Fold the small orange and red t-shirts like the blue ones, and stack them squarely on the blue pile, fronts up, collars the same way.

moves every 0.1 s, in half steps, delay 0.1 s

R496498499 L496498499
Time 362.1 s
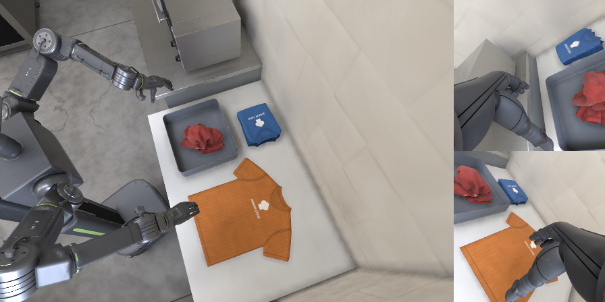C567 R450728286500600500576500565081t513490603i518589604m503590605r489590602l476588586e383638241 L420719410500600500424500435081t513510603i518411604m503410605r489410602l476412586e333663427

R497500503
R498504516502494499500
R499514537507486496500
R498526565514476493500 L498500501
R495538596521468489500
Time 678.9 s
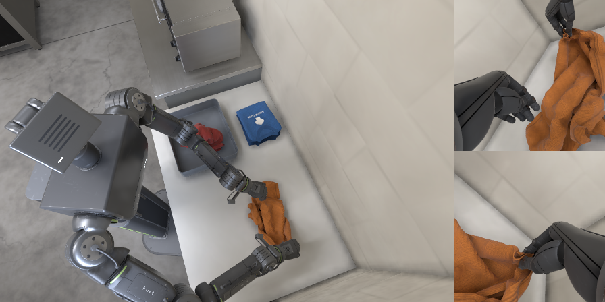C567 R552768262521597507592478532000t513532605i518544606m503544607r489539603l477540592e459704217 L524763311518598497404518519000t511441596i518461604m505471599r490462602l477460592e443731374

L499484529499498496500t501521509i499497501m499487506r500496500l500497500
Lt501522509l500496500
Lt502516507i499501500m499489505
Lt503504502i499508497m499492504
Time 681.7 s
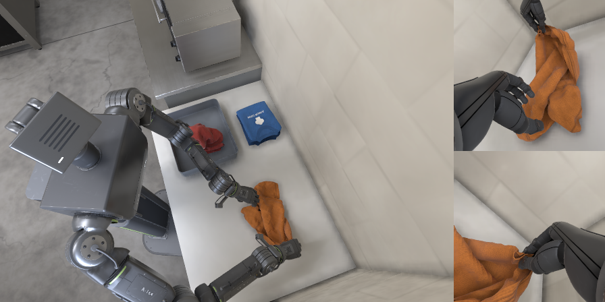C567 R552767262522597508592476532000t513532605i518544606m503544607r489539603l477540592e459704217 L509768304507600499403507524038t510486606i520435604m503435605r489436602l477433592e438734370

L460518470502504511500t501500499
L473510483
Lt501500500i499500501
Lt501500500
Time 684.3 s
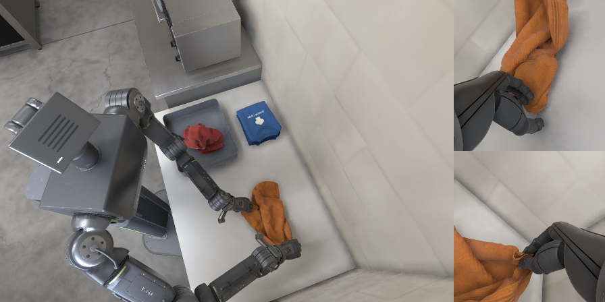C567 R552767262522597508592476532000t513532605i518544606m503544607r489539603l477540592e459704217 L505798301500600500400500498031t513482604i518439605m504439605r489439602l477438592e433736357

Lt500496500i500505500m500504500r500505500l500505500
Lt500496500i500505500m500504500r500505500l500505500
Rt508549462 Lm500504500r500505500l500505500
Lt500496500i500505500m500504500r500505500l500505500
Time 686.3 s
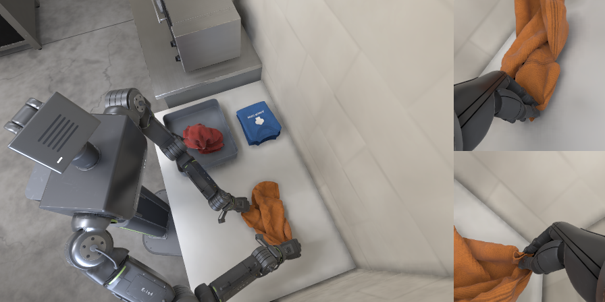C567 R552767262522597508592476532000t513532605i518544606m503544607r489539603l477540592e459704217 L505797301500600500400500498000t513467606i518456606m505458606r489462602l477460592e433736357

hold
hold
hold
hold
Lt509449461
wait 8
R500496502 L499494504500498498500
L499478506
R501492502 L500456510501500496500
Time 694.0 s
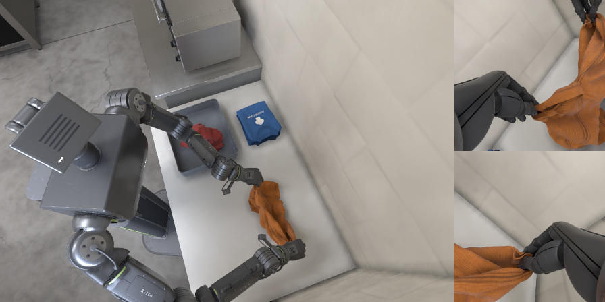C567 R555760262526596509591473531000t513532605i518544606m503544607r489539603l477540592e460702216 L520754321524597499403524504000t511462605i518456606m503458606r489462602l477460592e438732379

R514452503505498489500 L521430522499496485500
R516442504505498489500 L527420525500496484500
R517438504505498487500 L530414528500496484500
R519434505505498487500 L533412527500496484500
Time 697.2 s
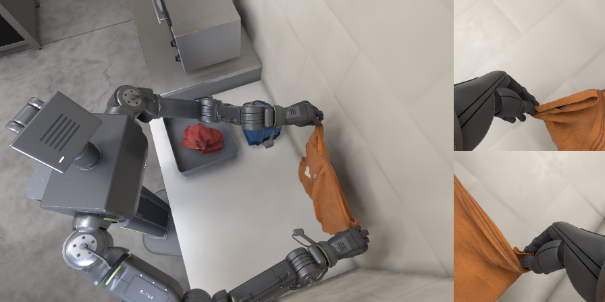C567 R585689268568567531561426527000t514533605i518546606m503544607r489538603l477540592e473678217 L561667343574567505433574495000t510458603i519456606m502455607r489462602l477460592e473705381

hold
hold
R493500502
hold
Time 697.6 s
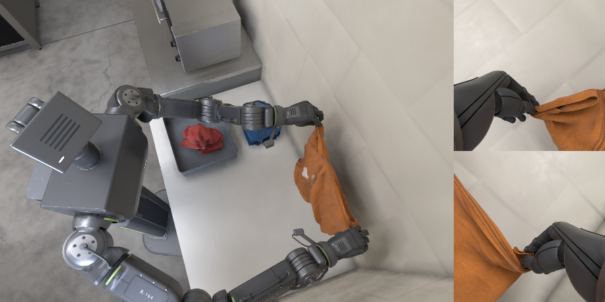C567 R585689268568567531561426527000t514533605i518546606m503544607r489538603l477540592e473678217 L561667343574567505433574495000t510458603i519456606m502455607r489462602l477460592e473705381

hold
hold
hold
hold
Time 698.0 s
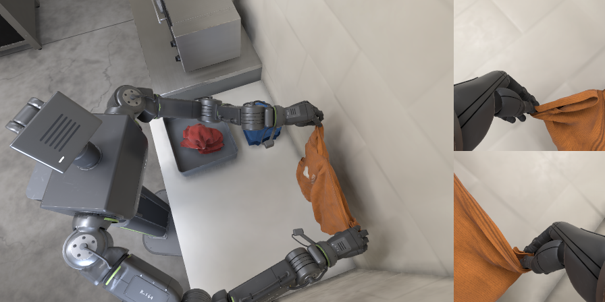C567 R584689268568567531561426527000t514533605i518546606m503544607r489538603l477540592e473678217 L561667343574567505433574495000t510458603i519456606m502455607r489462602l477460592e473705381

hold
hold
hold
hold
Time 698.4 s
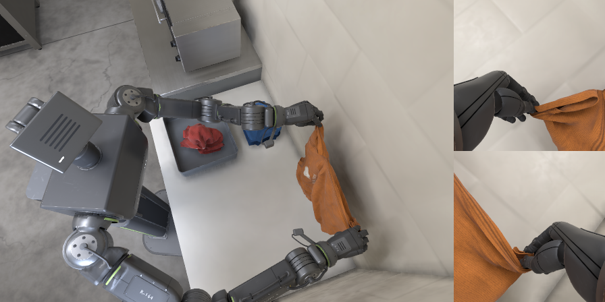C567 R584689268568567531561426527000t514533605i518546606m503544607r489538603l477540592e473678217 L561667343574567505433574495000t510458603i519456606m502455607r489462602l477460592e473705381

hold
hold
hold
hold
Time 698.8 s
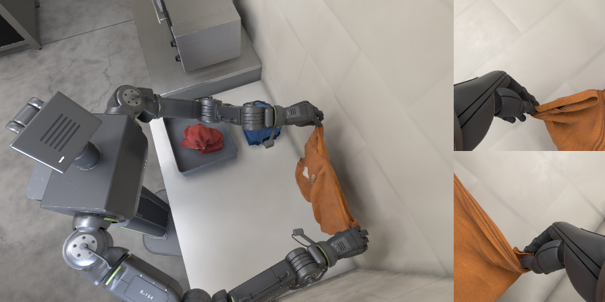C567 R584689268568567531561426527000t514533605i518546606m503544607r489538603l477540592e473678217 L561667343574567505433574495000t510458603i519456606m502455607r489462602l477460592e473705381

hold
hold
hold
hold
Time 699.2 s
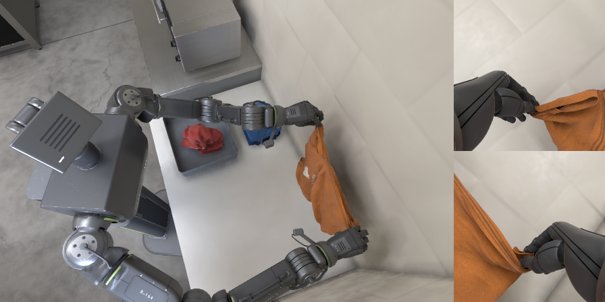C567 R584689268568567531561426527000t514533605i518546606m503544607r489538603l477540592e473678217 L561667343574567505433574495000t510458603i519456606m502455607r489462602l477460592e473705381

hold
R492512500 L492512500500504500500
R488526497500500502500 L484528498501510502500e485512521
R481548495497500503500 L472548495501518504500e469522536
R473560491497500505500 L463564491501524506500t511457465
R464570489496500507500 L453572489500528508500m503519489
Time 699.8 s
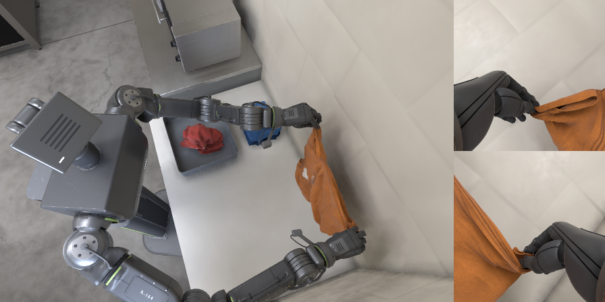C567 R583694267567568530562427528000t514533605i518546606m503544607r489538603l477540592e471682216 L559672343573568502432573499000t510458603i519456606m502455607r489462602l477460592e469708385

R456570487 L448574487500530508500
R450568484497500505500 L444570486500530508500
R445566482497498503500 L440568483502530509500
R439564481497498503500 L437566480502530509500
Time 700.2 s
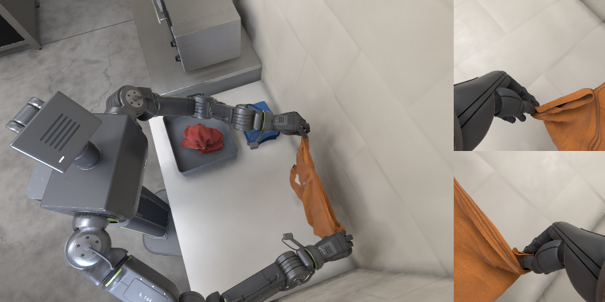C567 R577705265565570529564429529000t514533605i518546606m503544607r489538603l477540592e465690213 L551683340570571491430570510000t510458603i519456606m502454607r489462602l477460592e460713392

R435564478499498504500 L435566480502530509500
R431564479499498506500 L433564479502530509500
R431562477 L432562481500530508500
R431562477499498506500 L432562481500530508500
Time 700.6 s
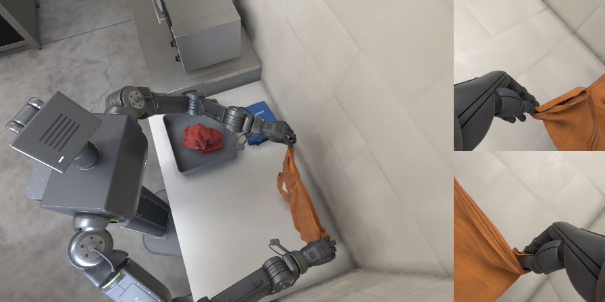C567 R567715262563572529566431530000t514533605i518545606m503544607r489538603l477540592e457697208 L542694336565574481429567522000t510457603i519457606m502453608r489462602l477460592e452715399

R431564479497498505500 L432564481501528506500
R433564478496498507500 L435564480501524504500
R435564480496498507500 L435564480501520504500
R437564478496498509500 L437566480501516502500
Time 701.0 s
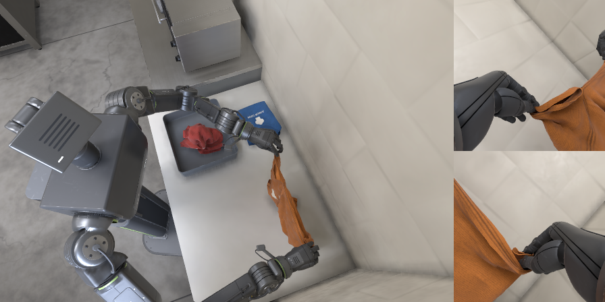C567 R557725258560575528568434532000t514533605i518545606m503544607r489538603l477540592e448702204 L532704333559576473431565532000t510457603i519457606m502452608r489462602l477460592e443717404

R437564478495498511500 L435566480500514502500
R437566478493498513500 L435568480500512500500
R435566480493498513500 L435566480500512500500
R435566480493498513500 L435566480500510500500e443514507
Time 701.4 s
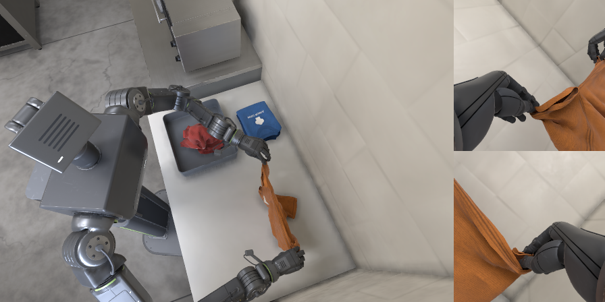C567 R548736255556579527571438534000t514533605i518545606m503544607r489538603l477540592e441704200 L522714330556576469433564537000t510457603i519457606m502452608r489462602l477460592e433720406

R435566480493498513500 L435568480500512500500e443512505
R437566480495496513500 L435566480500512500500e444512503
R437566478495496513500 L435566480500512500500e442512500
R437566478495496513500 L435564480500510500500
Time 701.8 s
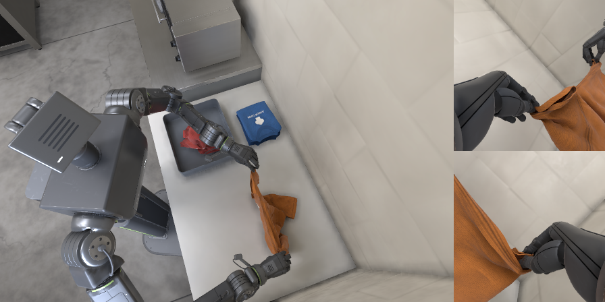C567 R539745252551583525574444537000t514533605i518545606m503544607r489538603l477540592e436705198 L513724327555576466435565541000t510457603i519457606m502452608r489462602l477460592e426721406

R437564480495498511500 L435566480500510500500
R437566480493498511500 L435566478
R437566480493500511500 L437566478
R437566478493500511500 L437564478
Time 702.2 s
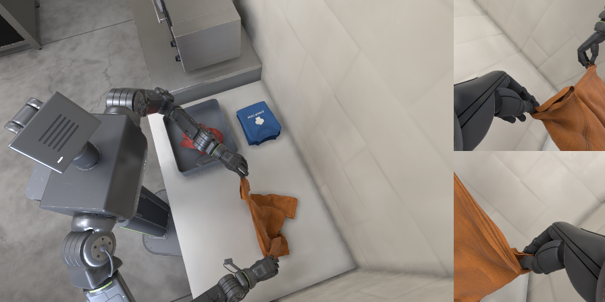C567 R529755248545586524577449539000t514533605i518545606m503544607r489538603l477540592e430706196 L504734323553576463438565544000t510457603i519457606m502452608r489462602l477460592e416724405

R437566480495500511500 L437564480
R437566480495500511500 L437564480
R439566481493500511500 L437564480
R439566481493500511500 L437566480
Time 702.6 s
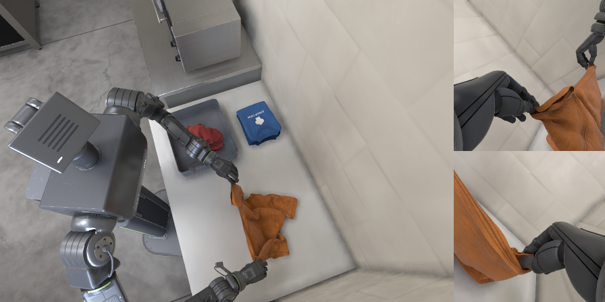C567 R519766245540589521580455541000t514533605i518545606m503544607r489538603l477540592e424707195 L494744320553576463438565544000t510457603i519457606m502452608r489462602l477460592e404727400

R439568481493500511500 L435566480500500502500
R439566481493500511500 L435566480
R439564481493500511500 L435566480
R441558481493500513500 L435566480503502505500
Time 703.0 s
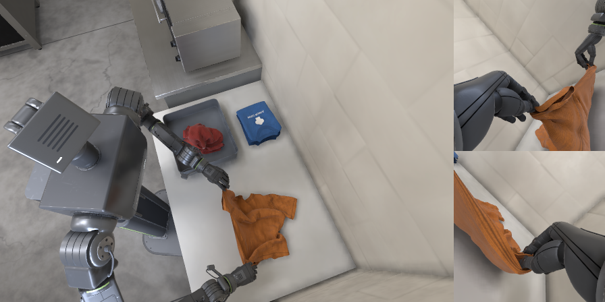C567 R510776242535592518582461542000t514533605i518545606m503544607r489538603l477540592e418709195 L485754317553576462438565544000t510457603i519457606m502452608r489462602l477460592e393728393

R443556482492500515500 L437566478504504507500
R445554482492500517500 L437564478508504510500
R445552482492500517500 L437564478509504513500
R452546484492500517500 L437566478511504515500
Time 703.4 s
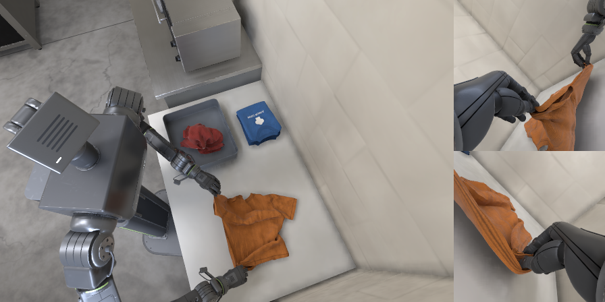C567 R501786239528595515584468543000t514533605i518545606m503544607r489538603l477540592e415710195 L475765313550579463436562546000t510457603i519457606m502452608r489462602l477460592e384727387

R460538488492500517500 L435566478512506517500
R471526493492500515500 L435566478514506518500
R483516496 L435566478516504520500
R488510499496500507500 L437564478516502520500
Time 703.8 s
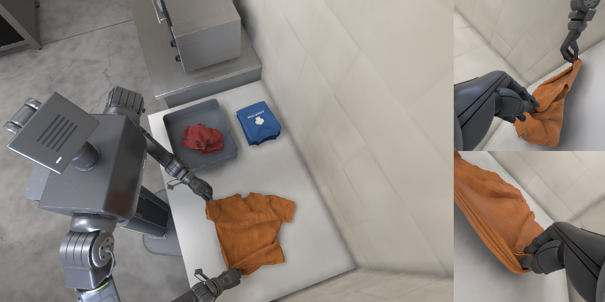C567 R494793236519598510587478544000t514533605i518545606m503544607r489538603l477540592e414709195 L464777309541585468432552552000t510456603i519457606m502452608r489462602l477460592e379727383

R494506501 L437562478516502520500
R494504499497500503500 L438562477516502520500
R496504499497500503500 L439560479516502520500
L447554481514502518500
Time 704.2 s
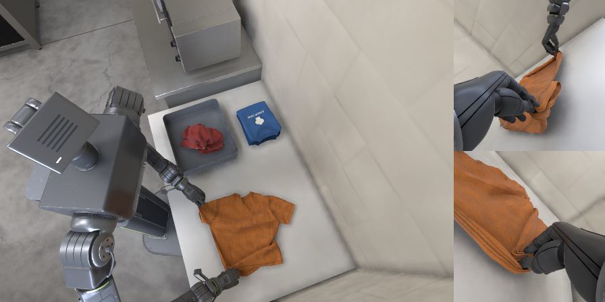C567 R493794236517598509587481544000t514533605i518545606m503544607r489538603l477540592e414709194 L455786306533591474428541556000t510456603i519457606m502452608r489462602l477460592e376726379

L456542485511502515500
R500498502500500502500 L473526491
hold
Lm503522487
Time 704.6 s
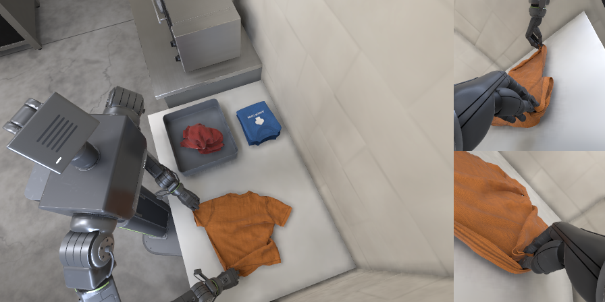C567 R492795235516598508588482545000t514533605i518545606m503544607r489538603l477540592e415709194 L448793303525595480426532559000t510456603i519457606m502452608r489462602l477460592e374726375

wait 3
R500500502
R501500502
L499500504
R501498502
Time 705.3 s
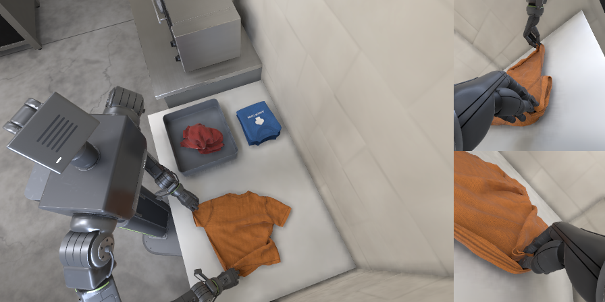C567 R492794236515598508588483545000t514533605i518545606m503544607r489538603l477540592e415708194 L447794303524595481426531559000t510456603i519457606m502452608r489462602l477460592e374726374

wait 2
R495502497t507548464i496469481m502483490 L498504501t511460467i496528483
R489504493t504537477i497478489m501491494r499505500l498505501 L496508501t508472480i497518490m502514491r500495501l498496501
R486508490t500509494i499499497m500506498r499513501l498513501 L494510499t505497497i499499499m501500496r498484502l498489501
R484508490t498487499i499514499m501514499r499521500l499523500 L492512500t502523502i499486500m502490497r499484500l500484500
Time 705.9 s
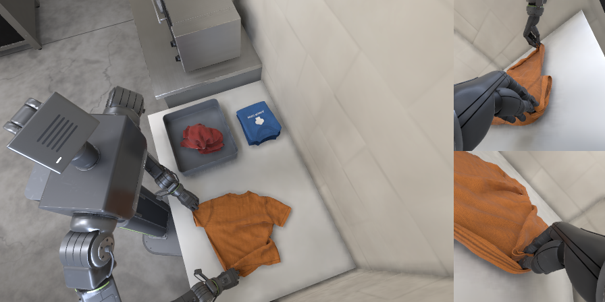C567 R492795235515598508588482545000t514533605i518546606m502544606r489541603l476543592e415708194 L447795303524595480426531559000t509456602i519456606m502451608r489459603l476458592e374726374

Rt498483499i499519499m501517499r500516500l501515500 Lt504527502i499483500m502490497r500486499l500486500
R493502496t498480501i499516499m501513500r501509499l501508499 Lt504528501i499486498r502492498l501493499
Rt499490500i500506499m500506500r501505499l501504499 Lt501511500i500494499m500497500r501495499l501494499
Rt500498500i500499500 Lt500502501i500500499
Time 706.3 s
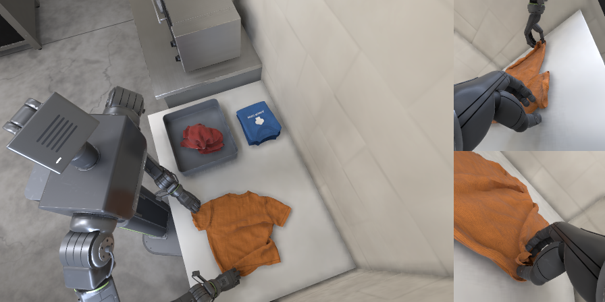C567 R490796234515598508588483545030t512519604i517562605m503560605r489559603l476560592e414708194 L446796303524595481426531559026t513479604i518441605m503441605r489443602l476443592e374726373

Lt499497501i500502501
hold
hold
hold
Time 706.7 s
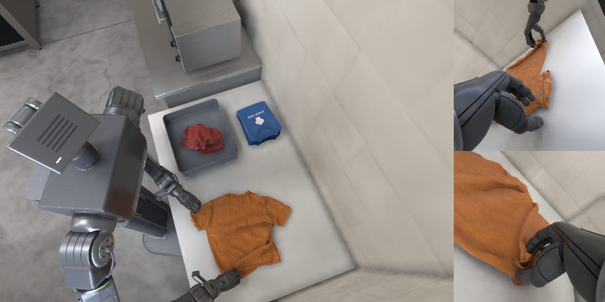C567 R490796234515598508588483545032t512517604i517561605m503562605r489562602l477564592e414708194 L446796303524595481426531559027t512480605i518441606m503441605r489441602l477439592e374726373

R500486502 L500486502
R500470502 L500472502
R500448502 L500450502
R498430501 L500432502
R489422503500498502500 L505420503505496505500
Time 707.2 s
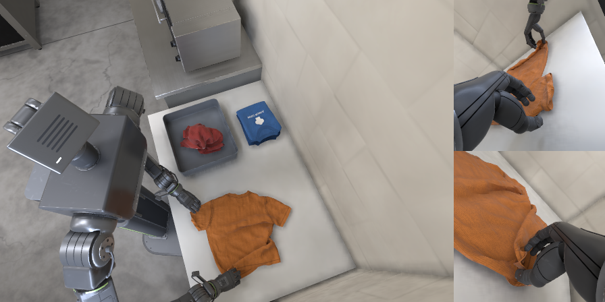C567 R490792234515598508588483545032t512517604i517561605m503562605r489562602l477564592e413706192 L446793303524595481426531559027t512480605i518441606m503441605r489441602l477439592e373726375

R482424506497500503500 L509418506508494510500e503496521
R471438507497500505500 L514430510511492513500e509502515
R469456509497500505500 L516446510509492513500
R475474508 L512468509506494510500
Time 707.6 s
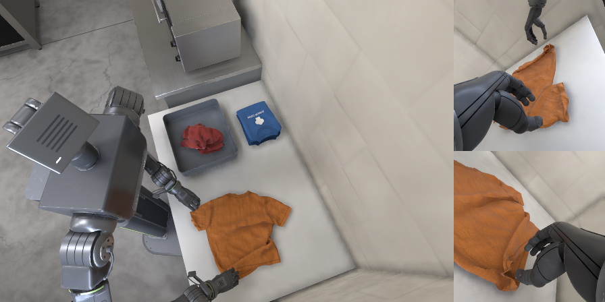C567 R488781234514599507588484545032t512517604i517561605m503562605r489562602l477564592e410699188 L447781304521597484423526558027t512480605i518441606m503441605r489441602l477439592e373725378

hold
hold
hold
hold
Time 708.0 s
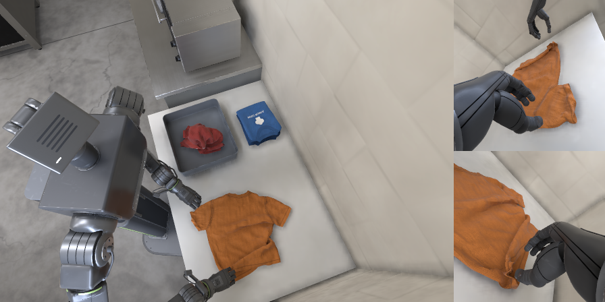C567 R485778235512599506588486545032t512517604i517561605m503562605r489562602l477564592e408697186 L449777305517598487421521557027t512480605i518441606m503441605r489441602l477439592e374725378

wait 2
Re483516510
Re467532519
Re454546530
Re445556538
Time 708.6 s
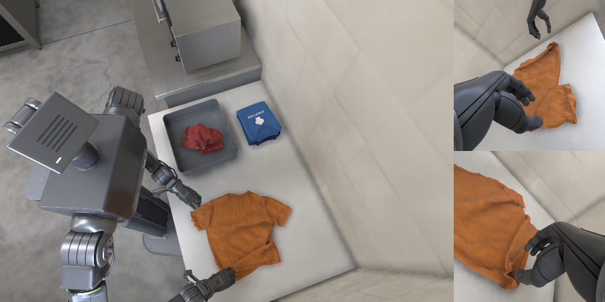C567 R485778235512599507588486545032t512517604i517561605m503562605r489562602l477564592e406699187 L449777305517598488420521557027t512480605i518441606m503441605r489441602l477439592e374725378

Re441564549
Re437574563
Re445566563
hold
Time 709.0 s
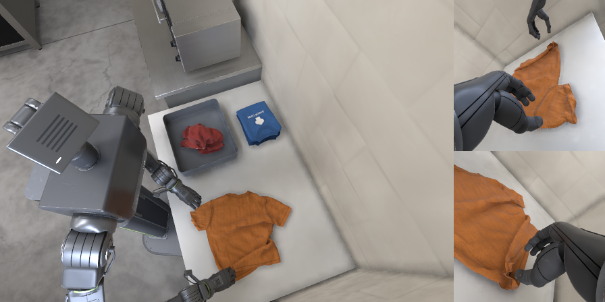C567 R485778235512599507588486545032t512517604i517561605m503562605r489562602l477564592e398708194 L449777305517598488420521557027t512480605i518441606m503441605r489441602l477439592e374725378

hold
hold
hold
hold
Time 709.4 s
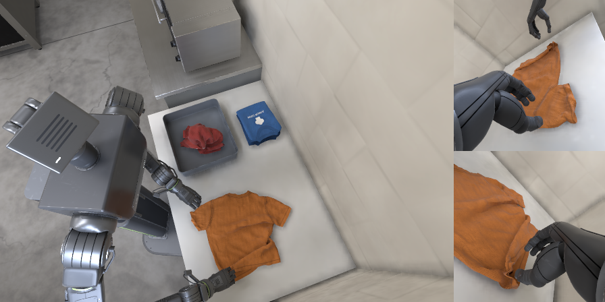C567 R485778235512599507588486545032t512517604i517561605m503562605r489562602l477564592e394713199 L449777305517598487421521557027t512480605i518441606m503441605r489441602l477439592e374725378

hold
R501504494i500501500r500501500l500501500 L497506497502500500500t500504500i500497500m500497500r500496500l500497500
R503510486500498502500 L492514490503500503500
R506522477497498505500 L486526482505500505500l500497500
R507532471496496507500 L483536475506500510500
